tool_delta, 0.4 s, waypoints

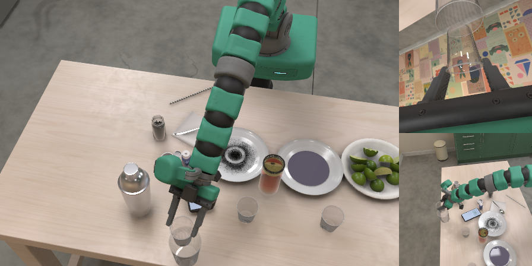R -46 1017 464, -32 67 -67, 90 0 -43, 57. Camera 2153, 0 80 59, 100 0 0

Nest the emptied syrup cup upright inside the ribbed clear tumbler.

R513504509500500502498
